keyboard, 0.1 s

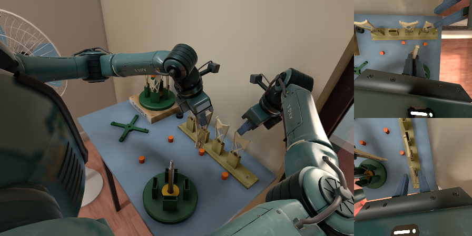R 226 442 490, -23 93 30, 79 0 62, 25. L 89 410 484, 35 93 14, 41 -1 -91, 5. Base. Camera 1430, 3 64 77, 100 -4 0

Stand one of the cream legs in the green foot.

L> a2 s7 q4 x5
